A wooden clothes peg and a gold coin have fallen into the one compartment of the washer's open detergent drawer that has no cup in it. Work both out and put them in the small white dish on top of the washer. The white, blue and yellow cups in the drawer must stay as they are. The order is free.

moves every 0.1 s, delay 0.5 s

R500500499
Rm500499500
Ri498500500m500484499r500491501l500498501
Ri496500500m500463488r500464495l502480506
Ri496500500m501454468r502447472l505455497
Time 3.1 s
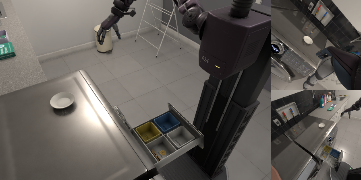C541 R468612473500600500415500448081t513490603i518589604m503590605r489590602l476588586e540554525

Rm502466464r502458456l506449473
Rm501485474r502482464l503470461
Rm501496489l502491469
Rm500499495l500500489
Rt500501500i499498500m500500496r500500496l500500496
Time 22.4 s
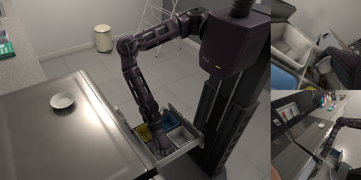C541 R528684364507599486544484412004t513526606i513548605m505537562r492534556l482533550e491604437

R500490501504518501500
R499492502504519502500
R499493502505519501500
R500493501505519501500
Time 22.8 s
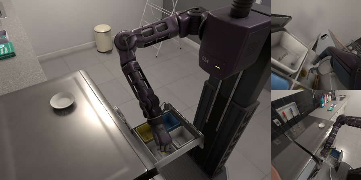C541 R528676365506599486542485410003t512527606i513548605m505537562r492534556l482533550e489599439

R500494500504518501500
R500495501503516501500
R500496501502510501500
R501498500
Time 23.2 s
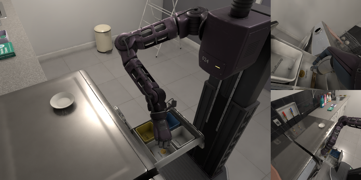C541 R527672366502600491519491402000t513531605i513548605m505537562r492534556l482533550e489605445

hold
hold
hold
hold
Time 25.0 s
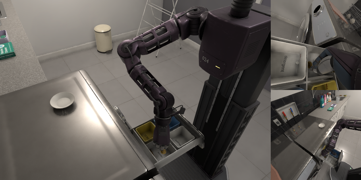C541 R527680370501599517494517402000t513531605i514548605m505537562r492534556l482533550e492610439

hold
hold
hold
hold
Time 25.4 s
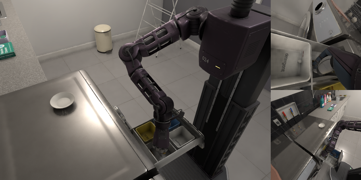C541 R527685370501599516494516402000t513531605i514547605m505537562r492534556l482533550e494613439

hold
Ri500502501
R501501500
R501502499
R500502496
R499502494i499503501
R499501492i499505501
R499501494i499506501
Ri499506501
R500501499i499506501
hold
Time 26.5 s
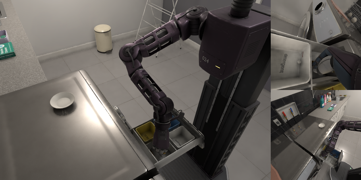C541 R527685369501599516494516401000t513531605i514544605m505537562r492534556l482533550e494613438

Ri499506502
Ri499506502
R501499499
R501494499
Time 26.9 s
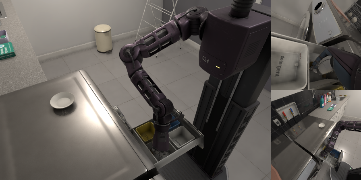C541 R527685367501599516494516402000t513531605i514546605m505537562r492534556l482533550e494613437

R500487499i499505501
R500477500i500499500
R501471500498500500500i501496499
R502471499493500500500
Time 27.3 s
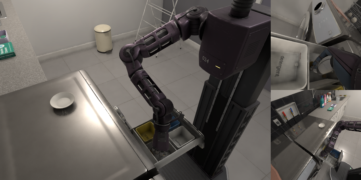C541 R527685367501599516494516402000t513531605i514547605m505537562r492534556l482533550e494613437

R502476499489500500500
R502482499487500501500i500499500
R502487499488500501500
R501493499492501501500
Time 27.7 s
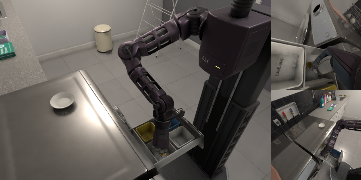C541 R526679367501599516494516401000t513531605i513551606m505537563r492534556l482533550e493610437

hold
R501500499500500500500
hold
hold
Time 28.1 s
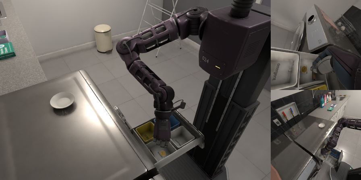C541 R527670367500600501494501400000t513531605i514548606m505537563r492534556l482533550e491609443

hold
Ri500501500
Rt500492502i499511502
Rt499478502i498525502
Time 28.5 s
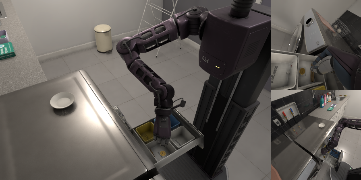C541 R527668366500600496493496400000t513531605i514548606m505537563r492534556l482533550e491610446

Rt500469500i499530500
Rt500469497i500528496
Rt501478496i501517496
Rt500488497i500510497
Ri500506498
Ri500504499
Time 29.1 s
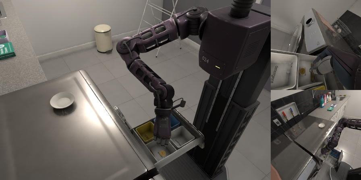C541 R527668366500600497494497400014t512522607i512560608m505537563r492534556l482533550e491610446

hold
hold
Rt500507500i500492500
R501501499t501513497i500489497
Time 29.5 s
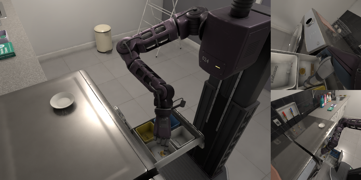C541 R527668366500600497493497400057t513491604i513585605m505537563r492534556l482533550e491610446

R501502499500501500500t500516490i500485489
R501502500t500513488i500488488
R501502500t500511491i501490491
R501502500t501511495i501490496e500499499
R501502499500501500500t501507499i501496500e500499498
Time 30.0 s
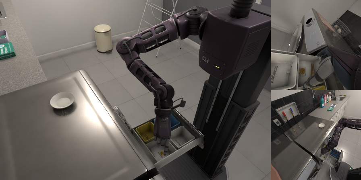C541 R527668366500600497494497400058t512491603i513586604m505537563r492534556l482533550e491610446

R501502499t500503499i500497499m500500499r500500499l501500499
R501502499t500501500i500497500m499500500r499500500l501500500
hold
R501501499t500502500
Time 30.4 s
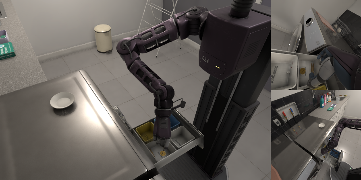C541 R527669366500600496493497400030t513510592i513568592m505537563r492534556l482533550e491611446

R501502499500501500500t500500499i500498500m501500500
Rt500503499i501495499m501500499r500500499l500500499
R501502500t500501500i500499500m501500500r501500500l500499500
R500502500t500503500i500497499m500500499r501500499l500500499
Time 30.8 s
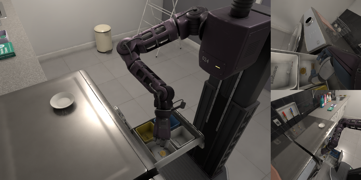C541 R527670366500600496492496400020t513517591i514562591m505537562r492534555l482533550e491611445

R500502500500501501500t500500501i499502500m500500501r500500501l500500501
R501501499
R501501499
R501502499
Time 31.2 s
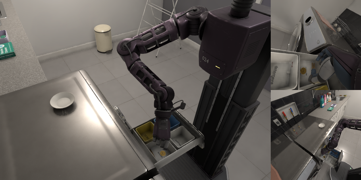C541 R527671366500600496491496400017t514518590i514558591m505537562r491534555l482533550e491611445

R501503499500501500500
R501508499
R501513500
R501519500
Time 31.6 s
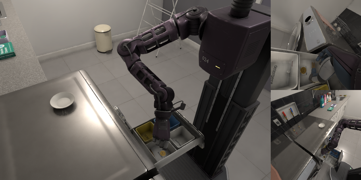C541 R526672366499600496490496401015t514520591i514558591m506537562r492534556l482533550e492612445

R501521500
R501519499
R501513499
R501506499
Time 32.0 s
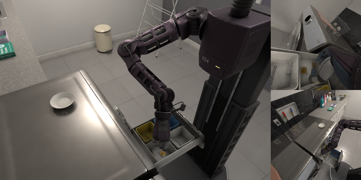C541 R526673366500600496489496401016t514520591i514559591m506537563r491534556l482533550e492613445

hold
hold
hold
hold
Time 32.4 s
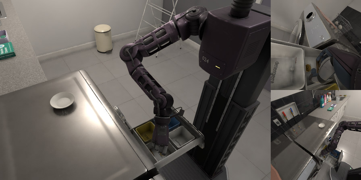C541 R526681366500600496489496401016t514520591i514559591m506537563r491534556l482533550e495618446

R502502499
R502506499
R502510499
R501512500
R501513500
R501512500
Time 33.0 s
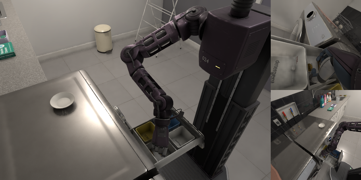C541 R526683366500600496489496401016t514520591i514559591m506537563r491534556l482533550e495619446

R501509499
R501507499
R501506500
R501504500t501500500
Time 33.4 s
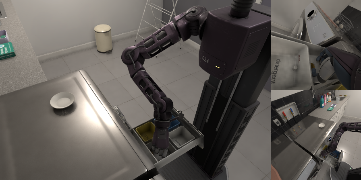C541 R526686366500600496489496401016t514520591i514559591m506537563r491534556l482533550e496621446

R500502499t501499501
R500501499
Rt501504501i500496501
hold
